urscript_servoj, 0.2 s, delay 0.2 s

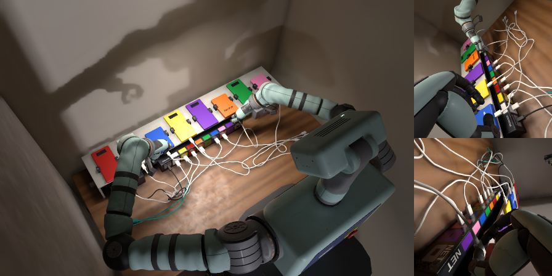R joints 41 44 -41 83 102 -59 -64, 540 -162 899, 44 7 -89, -8 100 4, 3, tips 15 28 91, 15 49 92, 6 38 53. L joints 48 67 -38 103 120 -77 -17, 473 228 1042, 9 2 -100, -26 97 0, 9, tips 15 -24 90, 14 -55 92, 5 -36 62. Torso joints 317. Base. Camera -86 446 2074, 44 -32 -84, -56 -83 2
servoj([0.7136, 0.7684, -0.7105, 1.4538, 1.7734, -1.0324, -1.1136]) # right
rq_move(247) # right
set_thumb([0.015, 0.028, 0.091]) # right
set_index([0.015, 0.049, 0.092]) # right
set_middle([0.006, 0.038, 0.053]) # right
servoj([0.8437, 1.1699, -0.6577, 1.7972, 2.0876, -1.3498, -0.3046]) # left
rq_move(225) # left
set_thumb([0.015, -0.024, 0.090]) # left
set_index([0.014, -0.055, 0.092]) # left
set_middle([0.005, -0.036, 0.062]) # left
set_torso([0.317])
set_base([0.000, 0.000, 0.0000])

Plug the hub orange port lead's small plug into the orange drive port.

servoj([0.7213, 0.7596, -0.7114, 1.4376, 1.7765, -1.0353, -1.1202]) # right
rq_move(255) # right
set_thumb([0.015, 0.034, 0.088]) # right
set_index([0.016, 0.043, 0.089]) # right
set_middle([0.006, 0.038, 0.052]) # right
rq_move(226) # left
set_thumb([0.015, -0.023, 0.091]) # left
set_middle([0.005, -0.036, 0.063]) # left
